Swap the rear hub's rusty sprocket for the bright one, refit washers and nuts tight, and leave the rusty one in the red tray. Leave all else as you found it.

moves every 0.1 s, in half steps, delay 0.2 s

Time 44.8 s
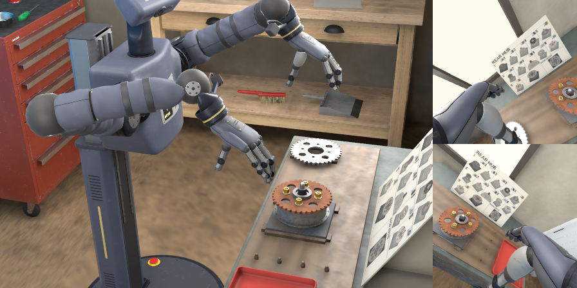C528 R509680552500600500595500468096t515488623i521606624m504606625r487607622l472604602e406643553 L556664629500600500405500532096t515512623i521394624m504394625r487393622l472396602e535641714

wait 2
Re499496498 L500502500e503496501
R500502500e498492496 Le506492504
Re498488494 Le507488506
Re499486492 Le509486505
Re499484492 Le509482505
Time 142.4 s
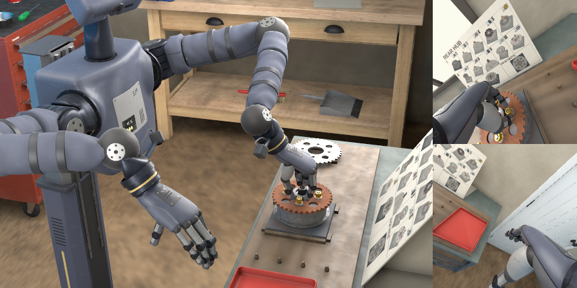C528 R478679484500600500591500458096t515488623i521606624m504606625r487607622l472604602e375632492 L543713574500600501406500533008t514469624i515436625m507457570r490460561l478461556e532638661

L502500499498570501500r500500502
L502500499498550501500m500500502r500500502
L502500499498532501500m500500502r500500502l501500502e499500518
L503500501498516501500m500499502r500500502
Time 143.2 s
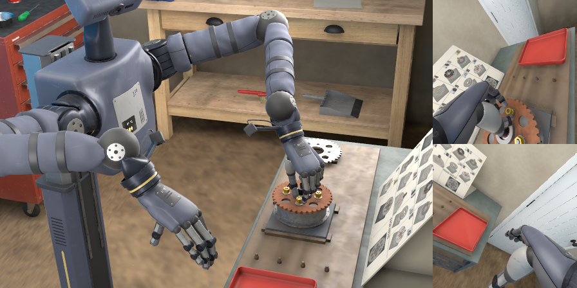C528 R478679484500600500591500458096t515488623i521606624m504606625r487607622l472604602e375632492 L543712575500600500450500586009t515470624i515436625m506456574r490460566l479461559e533639673

L498506501500498500500
L500506500t500496500i501505500
L500502500502494499500t500496500i500505500
L500500500502472499500t500501500i500501500
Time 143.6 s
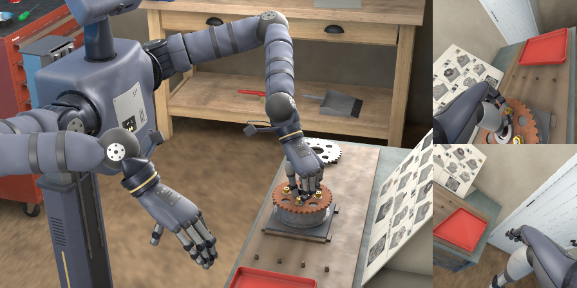C528 R478679484500600500591500458096t515488623i521606624m504606625r487607622l472604602e375632492 L543714575500600500448500586004t515467624i516440626m506456574r490460566l479461559e533639673

L500500500500448500500t500495499i500506498m500500499r500500499l500500499
L500502500500422500500t501490496i502511495m500500497r500500497l500500497e499494452
L498500501500402500500t501486495i502514494
L500498500500394500500i502513495m500500497r500500497e491496406
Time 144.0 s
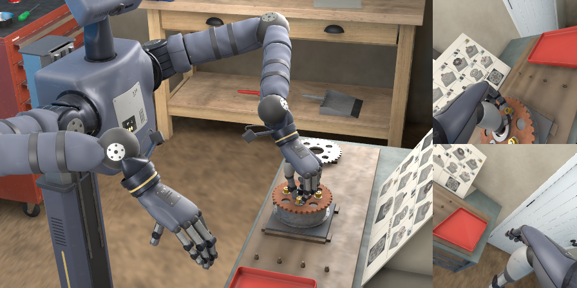C528 R478679484500600500591500458096t515488623i521606624m504606625r487607622l472604602e375632492 L543714575500600500422499562002t515466624i516441625m506456573r490460565l479461558e533639666

R500500500 L500498500502392499500i502514495m500500497r500500497l501499498
L500498500502392499500t502487496i502513496m500500497l501499498e481504404
L499498498502392499500m500500497r500500497l501499498
L499498498502392499500m500500497r500500497l500500498
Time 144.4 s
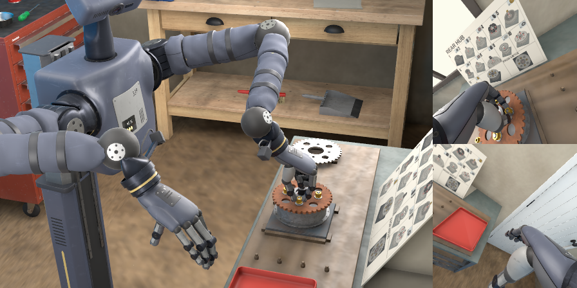C528 R478680484500600500591500458096t515488623i521606624m504606625r487607622l472604602e375632492 L543714575499600500401499487002t515466624i516443625m506456569r490460561l479460555e531639647

L500500500500396500500e479530429
R500500500 L500500500500410500500m500500497r500499498l500500498
L499500498503432501500e480516454
L499500498501462502500
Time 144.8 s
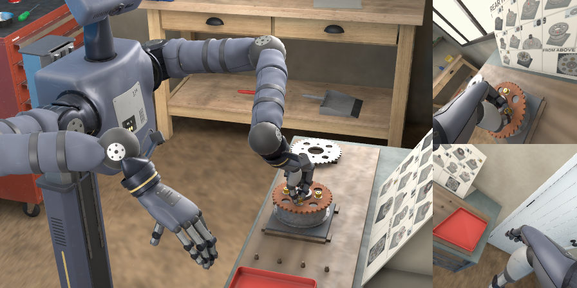C528 R478679484500600500591500458096t515488623i521606624m504606625r487607622l472604602e375632492 L543714575500600500437500423002t514466624i516443625m506456566r490460558l479460553e526645632

Lm500499497r499499499l500499499
L500500500
L500500500500500500500
L500498500t502490497i502510496r500499499
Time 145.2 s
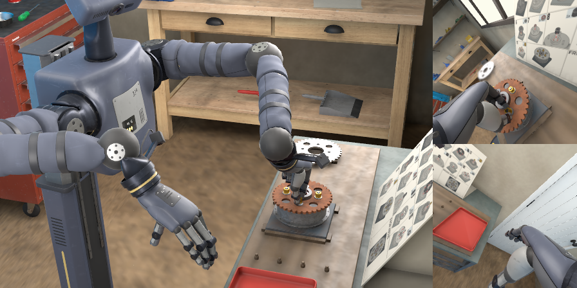C528 R478679484500600500591500458096t515488623i521606624m504606625r487607622l472604602e375632492 L543714575500600500451500413002t515465624i516442625m506455563r490459557l478459552e525646629

L500496500t501497499i501503499m500500501r501500500
L500494500500504500500t500501500i500499500
L500494500500524500500t500502500i500498500r500501501
L500496500498550501500t500503500i499497500e509474527
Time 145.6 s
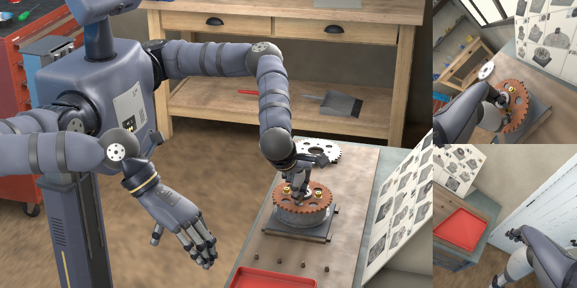C528 R478680484500600500591500458096t515488623i521606624m504606625r487607622l472604602e375632492 L543713575500600501450501414004t515466624i516441625m506455563r491459557l478459552e525646629

L501498502498574501500t500503500
L501498502500592500500t500502500i499498500
L501500502500600500500i499498500m500502503r500500502l501502503e519470570
L501500502500600500500i500498500m500501503r500499505
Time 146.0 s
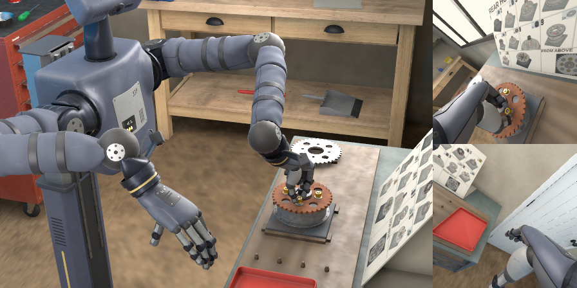C528 R478680484500600500591500458096t515488623i521606624m504606625r487607622l472604602e375632492 L543713575500600500413500450008t515469624i515438625m506455564r490459557l478459552e528640638

L499500503500600500500t500501501m500501507r500501506l500501505
L498500501498600501500m500500505r500501504l500501504e516492589
L500500500498600501500r500501503l500500504
L500498500498598501500m500500502r500500502l500500502e508502586
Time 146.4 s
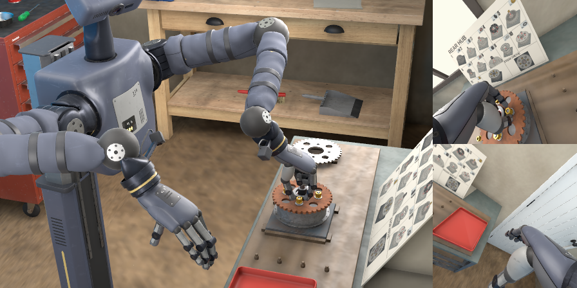C528 R478679484500600500591500458096t515488623i521606624m504606625r487607622l472604602e375632492 L542713575500600501405500533009t514470625i515436626m507456570r490460564l479461557e532636656

L501500502498586501500m500500502l500500502
L503500501498572501500m500500502r500500501
L502500499498550501500m500500502r500500501
L502498499498530501500
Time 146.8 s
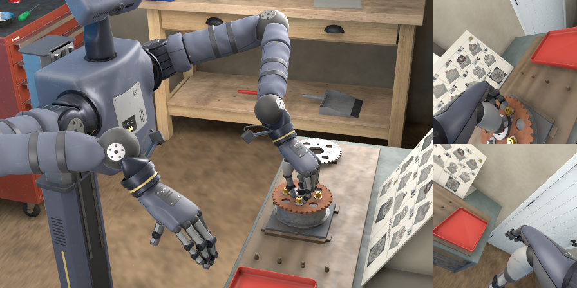C528 R478679484500600500591500458096t515488623i521606624m504606625r487607622l472604602e375632492 L543713575500600500441500581009t514470625i515436626m507456572r490460565l479461559e533638670

L502500499500514500500m500500502
hold
hold
hold
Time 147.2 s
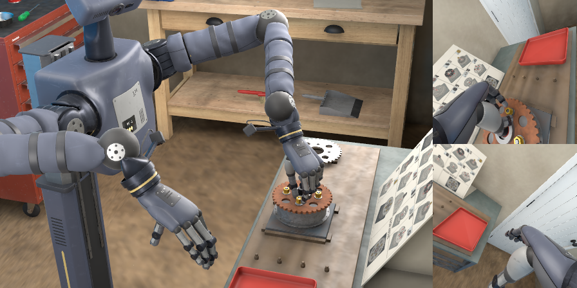C528 R478680484500600500591500458096t515488623i521606624m504606625r487607622l472604602e375632492 L543713575500600500449500586009t514470625i515436626m507456575r490460566l479461560e533638672

L500502500t500493500i500505500
L500506500
Lt500493500i500506500
L500502500501494502500t501499499i501506500
L500500500501472502500t501494498i501504499m499500499e499492487
L500502500500448500500t502489496i502509496m500500497r500499498l500500498
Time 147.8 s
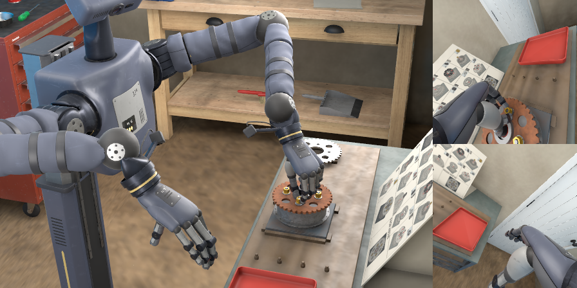C528 R478679484500600500591500458096t515488623i521606624m504606625r487607622l472604602e375632492 L543713575500600500447500585003t514466625i515440626m507456575r490460566l479461560e533639672

L498502501500422500500t502483495i502514494r500500497l501500497
L500500500500402500500m500500497e495492426
L500500500502394499500m500500497r500500497l501499497
L499500498502392499500m500500497r500500497e485498404
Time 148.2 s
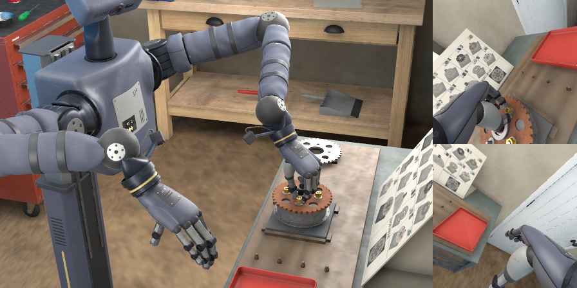C528 R478679484500600500591500458096t515488623i521606624m504606625r487607622l472604602e375632492 L543714575499600500416499554000t514464624i516441625m507456572r490460564l479461557e533637662

L502500499502392499500m500500497l500500498
L502500499502392499500m500500497r500500497l500500498
L500500500502392499500e478524416
L500500500502396499500m500500497r500499497l500499498
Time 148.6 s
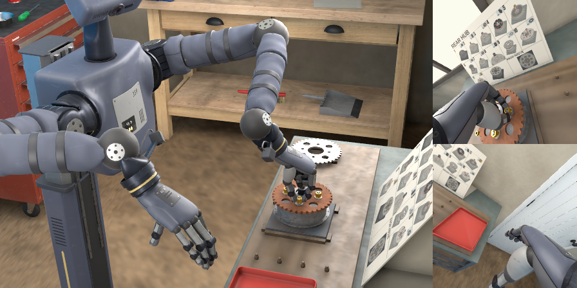C528 R478679484500600500591500458096t515488623i521606624m504606625r487607622l472604602e375632492 L543713575500600499406499467001t514465625i516442625m507456568r491460560l479460554e529640642

L500500500503410501500
L500500500501432502500m500500497l500499498
L501500502500462500500t503485495m500500497r499499499
hold
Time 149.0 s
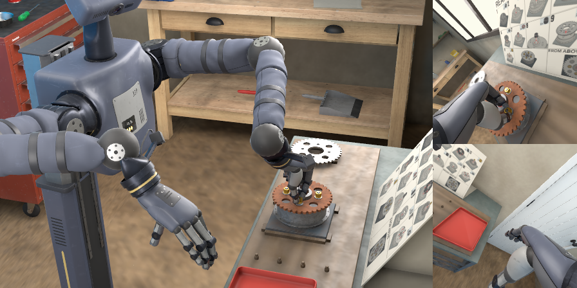C528 R478680484500600500591500458096t515488623i521606624m504606625r487607622l472604602e375632492 L543713575500600500442500419001t514464625i516442625m507456565r491459558l479459553e526646630

Lt504487496i502511496m500499499r499499499l500499499
Lr500499499
Lt502490497i501509497
L500496500t500497499i500503499
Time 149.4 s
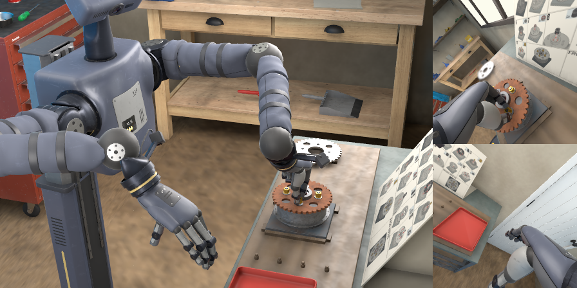C528 R478680484500600500591500458096t515488623i521606624m504606625r487607622l472604602e375632492 L543713575500600500451500413001t515465625i516442625m507455563r490458557l478458551e525647629

L502494499500504500500t499501500i500499500m500501500r500501501l500501501
L500494500500524500500t500502500i500498500e502482510
L501496502500550500500t500503500i500497500
L501498502500574500500t500504500i499496500
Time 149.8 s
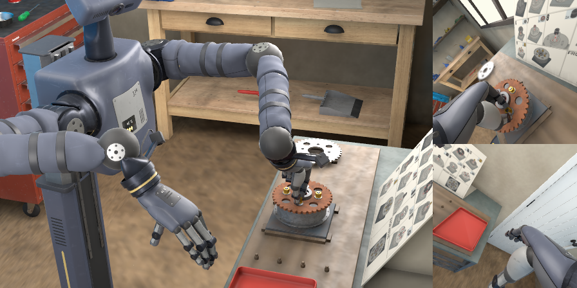C528 R478680484500600500591500458096t515488623i521606624m504606625r487607622l472604602e375632492 L543713574500600500448500415004t514466625i516440625m507455563r490458557l478459551e525645630

L501500502500592500500t500504500m500499504r500500502l500500502e518468558
L498500501500600500500m500501504r500501506l500500503
L498500501498600501500t501501500m499499506l501501503
L498500501499600503500m499500505r500500503l501502504e519486585
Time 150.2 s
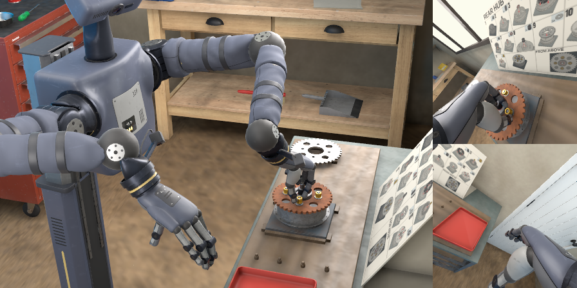C528 R478679484500600500591500458096t515488623i521606624m504606625r487607622l472604602e375632492 L543713575500600500409500459010t514470625i515436626m507456565r490459558l478459553e529639642

L500500500500600500500m500500504r500500502
L500498500500600500500m500500502r500500502l500501504e511496589
L501500502498598501500m500500502l500500502
L501500502498586501500m500500502r500500502
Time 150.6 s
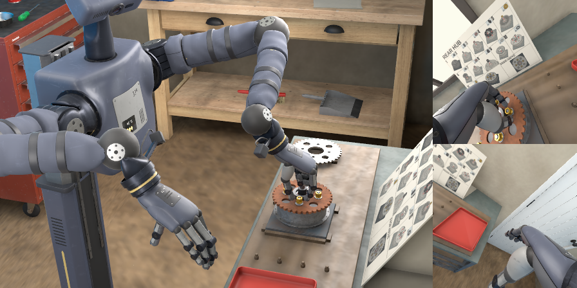C528 R478680484500600500591500458096t515488623i521606624m504606625r487607622l472604602e375632492 L542713575500600501409500542010t515471625i515435626m506456571r490460564l478461558e532637660

L501500502498572501500m500500502l501500501e501504549
L502500499498550501500m500500502
L502500499498530501500
L502500499499514503500
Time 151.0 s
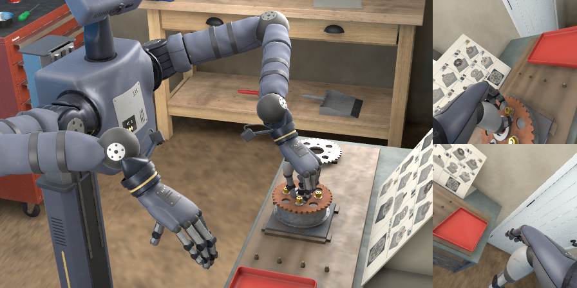C528 R478679484500600500591500458096t515488623i521606624m504606625r487607622l472604602e375632492 L543713575501600500444500583010t515471625i515435626m506456573r490460566l479461559e533638671

Lm500500501
L500500500500500500500
hold
hold
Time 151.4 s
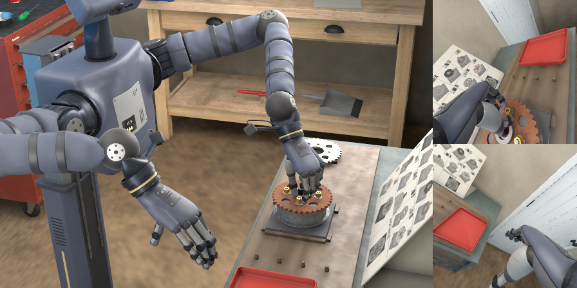C528 R478680484500600500591500458096t515488623i521606624m504606625r487607622l472604602e375632492 L543713575500600500449500586010t515471625i515435626m506456574r490460566l479461560e533638672

L500504500t500494500i500505500
L500506500t500493500i501506500
Li501506500
L500502500500494500500t500496500i501506500
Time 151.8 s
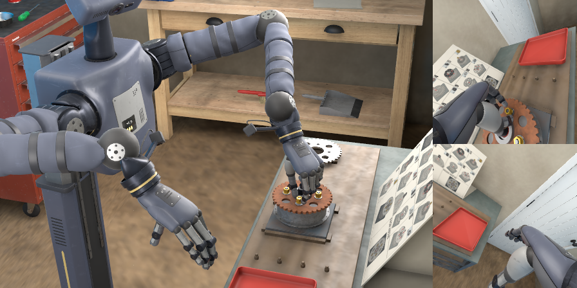C528 R478680484500600500591500458096t515488623i521606624m504606625r487607622l472604602e375632492 L543713575500600500449500586006t515468625i515438626m506456574r490460566l479461560e533639672

L500500500500472500500t500495499i500503499
L500500500500446500500t501490497i501508497m500500498r500500499l500499499
L500502500500422500500t502485494i502513494m500500497r500500497l500500497e498492449
L500500500500402500500t502484494i502515494
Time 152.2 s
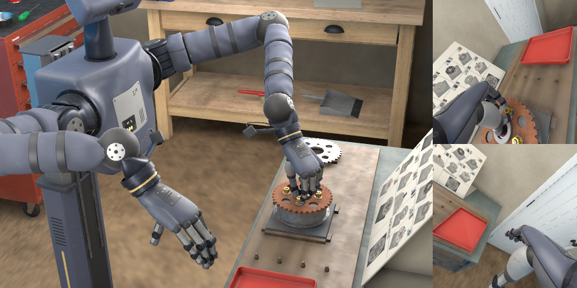C528 R478679484500600500591500458096t515488623i521606624m504606625r487607622l472604602e375632492 L543713575500600500437500578002t514466625i516441626m506456574r490460566l479461560e533639669

L500500500502394499500m500500497r500500497l501500497e490492411
L500500500502392499500m500500497r500500497l501499497
L503498501502392499500m500500497e482508406
L503500501502392499500m500500497r500500497l500500498
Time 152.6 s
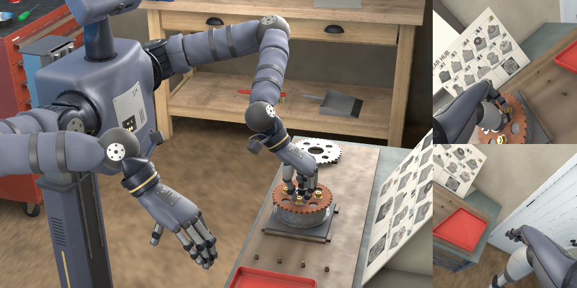C528 R478679484500600500591500458096t515488623i521606624m504606625r487607622l472604602e375632492 L543714575500600500401500517001t515464624i516441625m507456571r490460562l479461556e531638652

L500500500502392499500m500500497r500500497l500500498e478524416
L500500500500394500500
L501500502501410502500m500500497r500499498l500499498
L500500500501434502500
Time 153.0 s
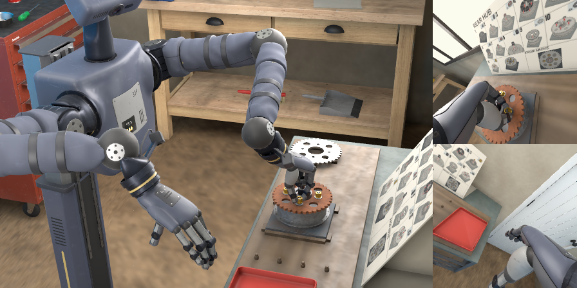C528 R478679484500600500591500458096t515488623i521606624m504606625r487607622l472604602e375632492 L543713575500600500420500440001t514465624i516442625m507456567r490460559l479460553e527643635

L500500500502464499500
L498500501500488500500t503484495i502514495m500499498r499499499l500499499
L499500503500498500500
L500500500
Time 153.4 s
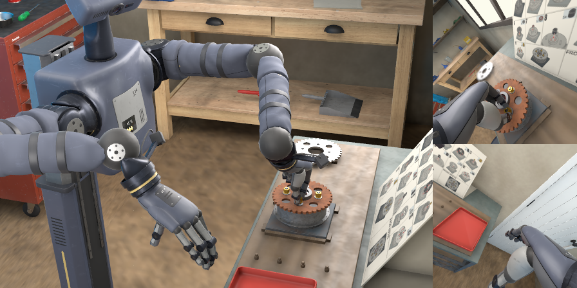C528 R478680484500600500591500458096t515488623i521606624m504606625r487607622l472604602e375632492 L543714575500600500451500413001t514464624i516442625m507456564r490459557l479459552e525647629

Lm500500499r500499499
hold
L501498502t502488496i502511496e498490501
L501496502t501496499i501504499e497486499
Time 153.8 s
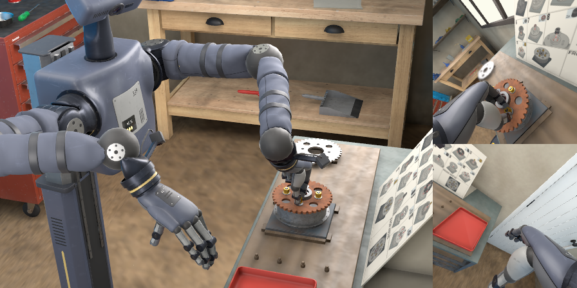C528 R478680484500600500591500458096t515488623i521606624m504606625r487607622l472604602e375632492 L543713575500600500451500413001t515464624i516441625m507455563r490458556l478459551e525647629

L500494500500504500500t500501500i500499500m500500501r500501501e496480500
L500494500500524500500t500502500i500498500e499472507
L500494500500550500500t500503500i499497500
L501498502500576500500t500504500i499496500
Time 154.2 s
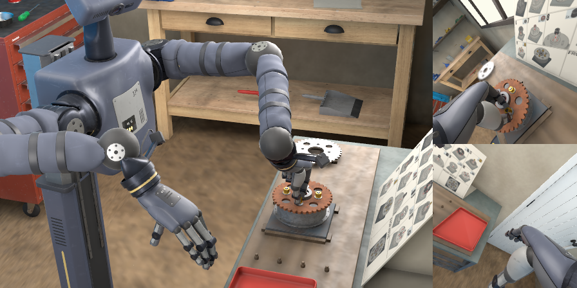C528 R478680484500600500591500458096t515488623i521606624m504606625r487607622l472604602e375632492 L543713574500600500444500417004t515466625i516440625m507455563r490459557l478459551e525643630

L501500502498592501500
L501500502498598501500t500503500i500499500m500502503r500500503l501502502
L501498502500600500500m500500504r500501504l500502505
L498500501500600500500m500501507l500502505e518484584
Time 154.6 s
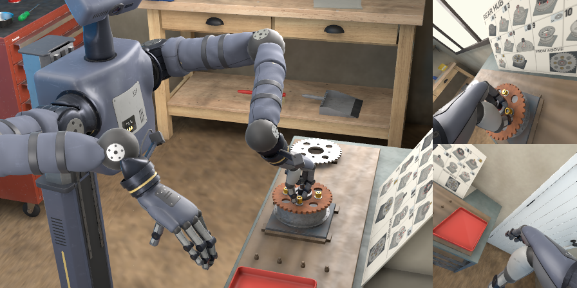C528 R478680484500600500591500458096t515488623i521606624m504606625r487607622l472604602e375632492 L543713574500600500409500459009t515470625i515436626m507455564r490459557l478459551e529638642

L498500501498600501500i500499500m499500505r500501505l500501503
L498500501498602501500m499500502r500500504l500500502e512498590
L501500502498598501500m500500502l501500502
L503498501498586501500m500500502r500500502
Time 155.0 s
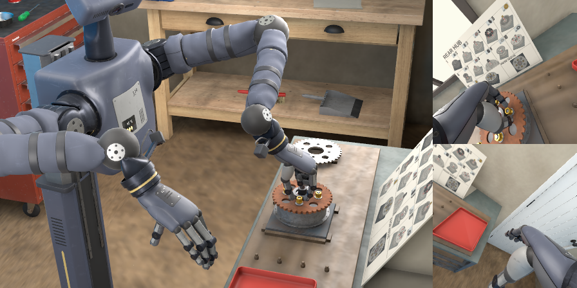C528 R478680484500600500591500458096t515488623i521606624m504606625r487607622l472604602e375632492 L542713575500600501406500533010t515471625i515436626m506456570r490460563l478461556e532636660

L502500499498570501500r500500502l501500502
L502500499498550501500m500500502e499500529
L502500499500532500500i500501500m500500502
L502498499500516500500l500500501
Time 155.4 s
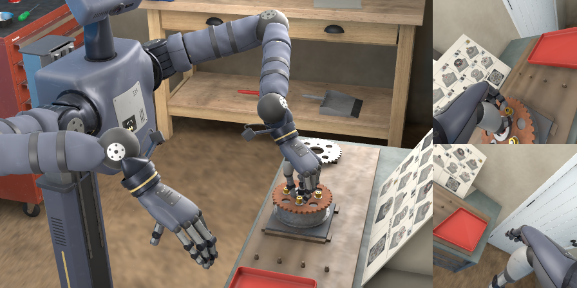C528 R478679484500600500591500458096t515488623i521606624m504606625r487607622l472604602e375632492 L542713575500600500444500583010t515471625i515435626m506456572r490460566l479461559e533637671

hold
hold
hold
L500504500t500494500i500506500
